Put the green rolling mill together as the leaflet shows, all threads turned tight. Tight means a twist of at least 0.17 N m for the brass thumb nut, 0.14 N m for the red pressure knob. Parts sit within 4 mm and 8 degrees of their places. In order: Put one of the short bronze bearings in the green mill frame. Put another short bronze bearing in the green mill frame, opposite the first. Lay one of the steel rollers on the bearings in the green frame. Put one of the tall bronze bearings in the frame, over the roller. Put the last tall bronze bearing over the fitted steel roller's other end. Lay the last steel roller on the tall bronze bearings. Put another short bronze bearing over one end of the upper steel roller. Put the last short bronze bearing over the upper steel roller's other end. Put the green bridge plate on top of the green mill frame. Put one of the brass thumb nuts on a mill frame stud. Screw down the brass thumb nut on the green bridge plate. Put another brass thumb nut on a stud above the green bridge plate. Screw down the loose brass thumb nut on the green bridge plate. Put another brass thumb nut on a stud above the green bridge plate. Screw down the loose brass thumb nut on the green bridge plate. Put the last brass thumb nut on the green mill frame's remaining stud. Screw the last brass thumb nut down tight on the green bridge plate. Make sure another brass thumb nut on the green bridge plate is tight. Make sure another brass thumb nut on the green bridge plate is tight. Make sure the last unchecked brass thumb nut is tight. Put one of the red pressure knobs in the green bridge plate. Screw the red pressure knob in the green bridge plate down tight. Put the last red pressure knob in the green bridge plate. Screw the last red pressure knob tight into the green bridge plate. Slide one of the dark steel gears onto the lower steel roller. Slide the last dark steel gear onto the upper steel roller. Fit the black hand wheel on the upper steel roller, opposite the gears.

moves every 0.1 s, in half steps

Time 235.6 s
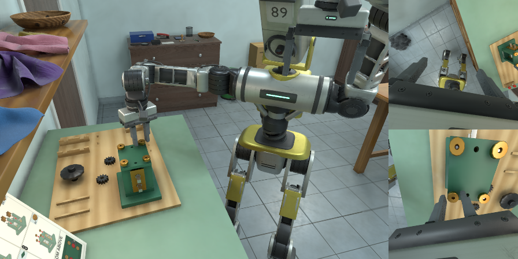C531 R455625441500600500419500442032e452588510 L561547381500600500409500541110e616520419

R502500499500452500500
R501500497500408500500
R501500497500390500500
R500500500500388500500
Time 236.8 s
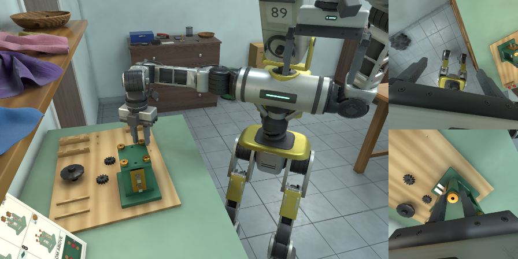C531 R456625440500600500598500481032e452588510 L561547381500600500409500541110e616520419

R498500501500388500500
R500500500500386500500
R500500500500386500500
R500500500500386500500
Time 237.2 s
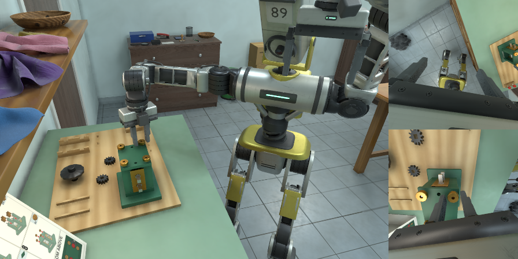C531 R456625440500600500578500562032e452588510 L561547381500600500409500541110e616520419

R500500500500386500500
R500500500500386500500
R500500500502386499500e500494500 Le498500501
R500500500502386499500
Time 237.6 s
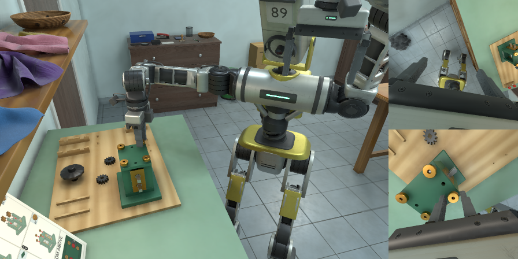C531 R456625440500600500502500600032e452588510 L561547381500600500409500541110e616520419

R500500500500386500500
R500502500500386500500
R500500500500386500500
R500500500500394500468
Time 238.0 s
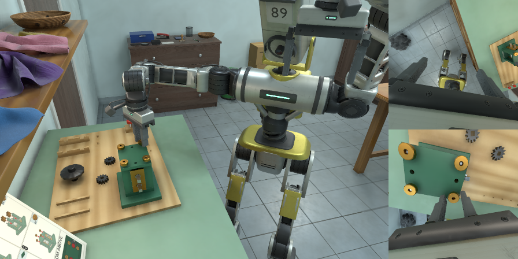C531 R456625440500600500425500566032e452588510 L561547381500600500409500541110e616520419

R500500500500436500500
R500500500500478500500
hold
R502500499500508500500
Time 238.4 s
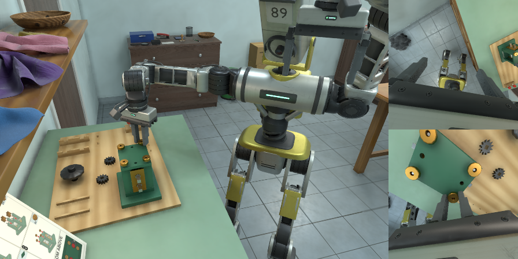C531 R455625440500600500409500541024e452588510 L561547381500600500409500541110e616520419

R502500499500550500500
R502500499500594500500
R502500499500614500500
R502500499500618500500
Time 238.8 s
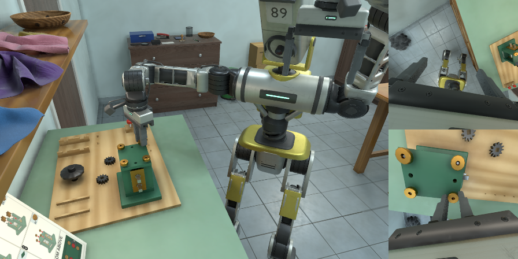C531 R455625440500600500447500585024e452588510 L561547381500600500409500541110e616520419

R502500499500618500500
R502500499500618500500
R502500499500618500500
R502500499500616500500
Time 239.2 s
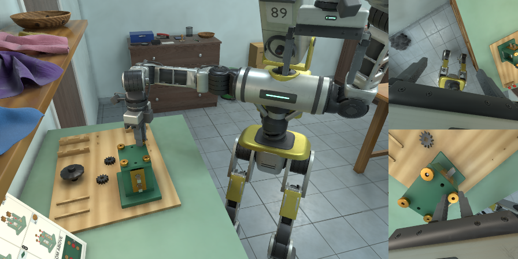C531 R455625440500600500533500594024e452589510 L561547381500600500409500541110e616520419

R502500499500616500500e501494502
R501500497498618501500 Le500500500
R501500497498618501500
R501500497500618500500e500496500 Le496504498
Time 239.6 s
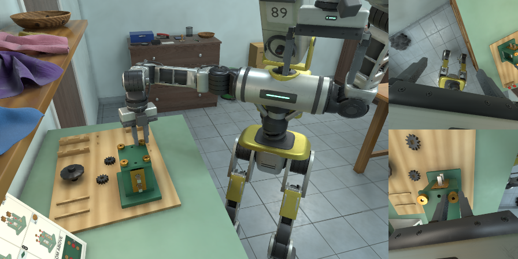C531 R455625440500600500594500534024e452589510 L561547381500600500409500541110e616520419

R502500499500616500500
R502500499498616501500
R501500497498618501500
R501500497500618500500
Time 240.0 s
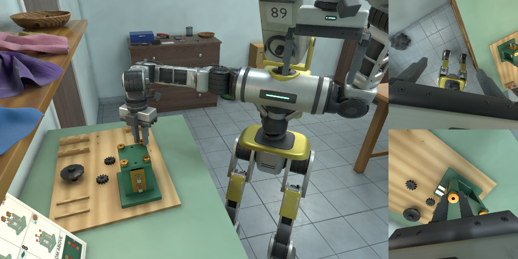C531 R455625440500600500585500448024e452588510 L561547381500600500409500541110e616520419

R501500497500616500500
R499500498498616501500
R499500498498618501500
R499500498500618500500
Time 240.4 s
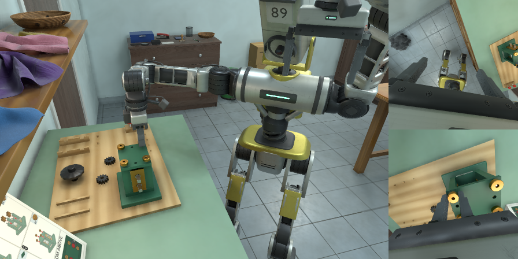C531 R455625440500600500525500403024e452588510 L561547381500600500409500541110e616520419

R499500498500616500500
R499500498500616500500
R499500498500616500500
R500500500501608502500
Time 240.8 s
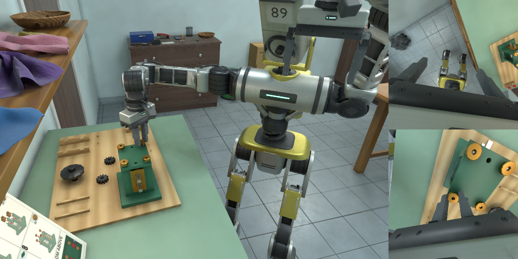C531 R455625440500600500432500427024e452588510 L561547381500600500409500541110e616520419

R500500500501568502500
R500500500500524500500
hold
hold
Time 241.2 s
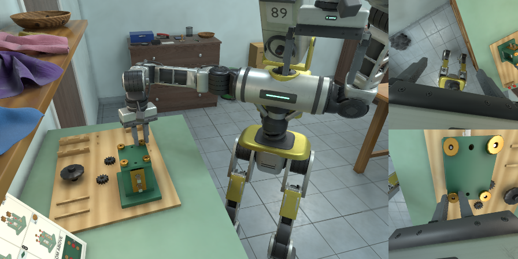C531 R455625440500600500413500451024e452588510 L561547381500600500409500541110e616520419

R500500500500500500510
R500500500500500500508
hold
hold
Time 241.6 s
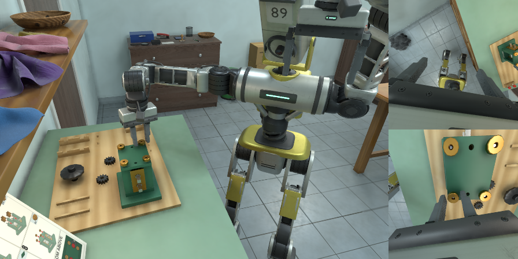C531 R455625440500600500413500451032e452588510 L561547381500600500409500541110e616520419

R500500500500474500500
R500500500500428500500
R500500500500396500500e503496501
R500500500500388500500
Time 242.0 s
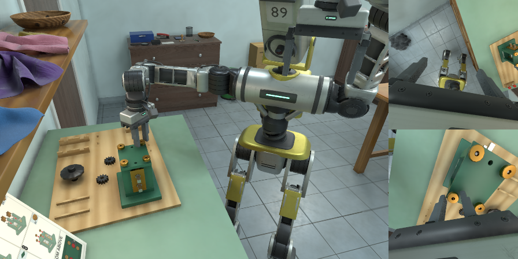C531 R455625440500600500454500411032e452588510 L561547381500600500409500541110e616520419

R500500500500386500500
R500500500500386500500
R500500500500386500500
R500500500500386500500
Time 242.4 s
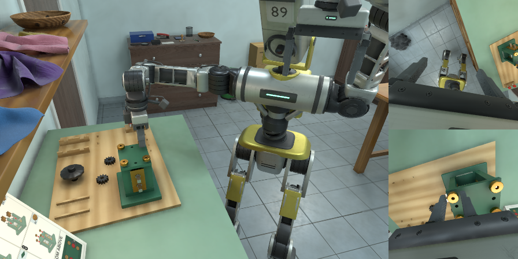C531 R455625440500600500528500404032e452588510 L561547381500600500409500541110e616520419

R500500500500386500500
R500500500500386500500
R500500500500386500500
R500500500500386500500
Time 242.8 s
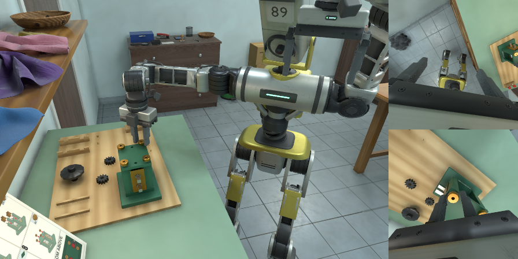C531 R455625440500600500596500470032e452588510 L561547381500600500409500541110e616520419

R500500500500386500500e500494500 Le500502500
R500500500502386499500
R500498500500388500500
R500500500500388500500
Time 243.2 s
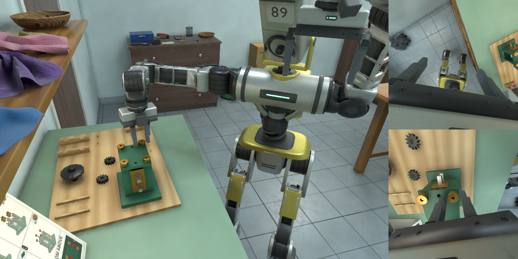C531 R456625440500600500584500554032e452588510 L561547381500600500409500541110e616520419

R500500500500386500500
R500500500500386500500
R500500500500386500500
R500500500500386500500
